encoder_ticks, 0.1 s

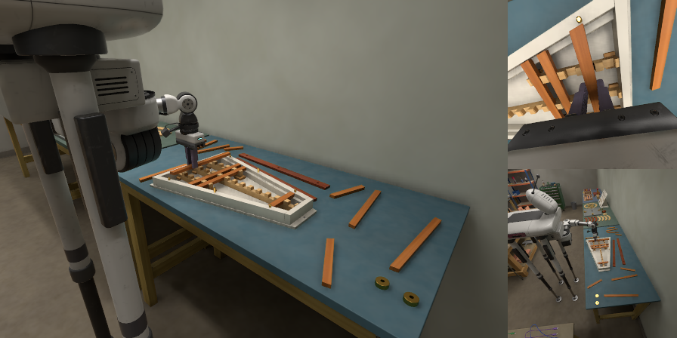R joints -99 91 87 127 87 92 152, 553 222 73, 0 -1 -100, 0 100 -1, 18. Torso joints 594. Base. Camera -29 -609 468, 68 62 -39, 67 -74 -1
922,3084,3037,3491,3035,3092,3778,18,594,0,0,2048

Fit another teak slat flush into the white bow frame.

922,3080,3047,3493,3045,3087,3777,0,594,0,0,2048
